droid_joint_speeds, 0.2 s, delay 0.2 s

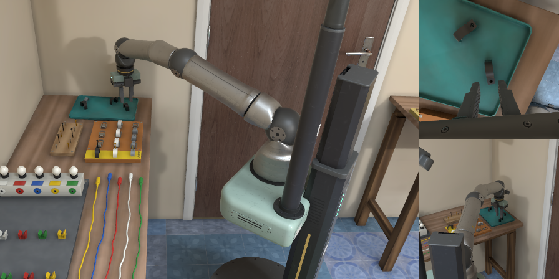R joints -2 71 -34 41 32 74 12, 754 -113 59, 1 -2 -100, -53 -85 1, 27. Torso joints 458. Base. Camera -283 1067 866, 40 -75 -53, -85 -52 8

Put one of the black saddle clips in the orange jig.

[0.00, 0.00, 0.00, -0.01, 0.00, 0.01, 0.00, 0.76, 0.000, 0.000, 0.000, 0.00]
